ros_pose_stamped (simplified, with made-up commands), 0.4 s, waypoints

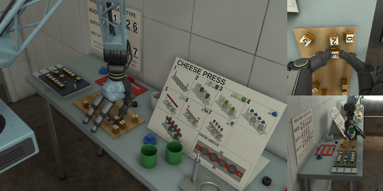R 524 -36 42, -6 0 -100, -99 13 6, 13, tips 0 -19 176, 30 119 162, 0 17 178, -30 120 161. Camera -25 -728 735, 59 58 -56, 71 -71 1
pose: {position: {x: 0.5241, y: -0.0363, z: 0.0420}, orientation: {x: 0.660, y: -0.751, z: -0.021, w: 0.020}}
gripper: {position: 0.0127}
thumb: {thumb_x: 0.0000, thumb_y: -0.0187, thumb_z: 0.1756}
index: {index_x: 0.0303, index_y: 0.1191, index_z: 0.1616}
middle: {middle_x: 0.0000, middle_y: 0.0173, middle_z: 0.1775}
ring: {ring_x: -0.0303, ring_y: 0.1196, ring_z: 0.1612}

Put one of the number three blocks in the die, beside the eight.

pose: {position: {x: 0.5271, y: 0.0005, z: 0.0894}, orientation: {x: 0.660, y: -0.751, z: -0.020, w: 0.020}}
gripper: {position: 0.0000}
thumb: {thumb_x: 0.0000, thumb_y: 0.0008, thumb_z: 0.1675}
index: {index_x: 0.0303, index_y: 0.1065, index_z: 0.1700}
middle: {middle_x: 0.0000, middle_y: -0.0146, middle_z: 0.1626}
ring: {ring_x: -0.0303, ring_y: 0.1068, ring_z: 0.1696}
